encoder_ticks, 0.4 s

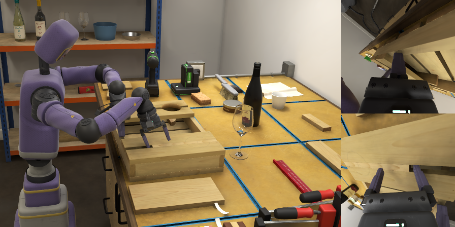R joints 87 61 -63 97 67 -99 -61, 432 -298 107, 34 -18 -92, -94 -3 -34, 68. L joints 101 2 -88 91 -87 60 -138, 319 -175 87, 3 -54 -84, 75 57 -34, 0. Torso joints 327. Camera 114 -1641 803, 24 89 -39, 97 -24 4
3040,2738,1335,3147,2815,924,1357,68,3192,2069,1048,3089,1058,2725,480,0,327

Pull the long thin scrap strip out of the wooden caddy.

3007,2760,1376,3070,2917,1001,1264,68,3185,2063,1040,3088,1053,2723,485,0,326
